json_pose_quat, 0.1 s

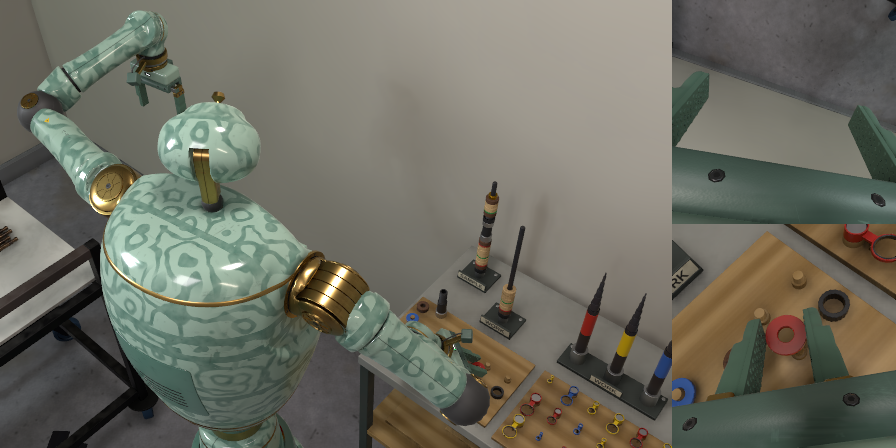R 391 -402 70, 55 -53 -65, -70 -72 0, 31. L 372 459 478, 0 0 -100, 0 100 0, 110. Base. Camera -656 -718 1536, 60 40 -69, 55 -84 -1
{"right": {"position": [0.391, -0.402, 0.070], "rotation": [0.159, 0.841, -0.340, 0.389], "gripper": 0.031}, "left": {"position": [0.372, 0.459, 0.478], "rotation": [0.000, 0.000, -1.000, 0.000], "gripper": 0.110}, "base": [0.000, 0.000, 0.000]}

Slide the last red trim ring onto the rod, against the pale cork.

{"right": {"position": [0.413, -0.400, 0.117], "rotation": [0.160, 0.841, -0.340, 0.388], "gripper": 0.021}, "left": {"position": [0.372, 0.460, 0.478]}}
